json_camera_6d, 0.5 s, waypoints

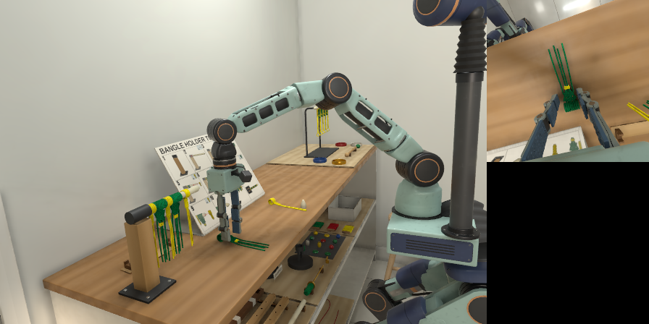R -34 190 976, 8 97 21, -53 22 -82, 43. Base. Camera 423, -8 -97 -21
{"arm": {"position": [-0.034, 0.190, 0.976], "rotation": [0.846, 0.043, -0.532, -0.527, 0.223, -0.820], "gripper": 0.043}, "base": [0.000, 0.000, 0.000]}

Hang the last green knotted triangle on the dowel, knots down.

{"arm": {"position": [-0.034, 0.203, 0.979], "rotation": [0.846, 0.044, -0.531, -0.527, 0.222, -0.821], "gripper": 0.043}, "base": [0.000, 0.000, 0.000]}
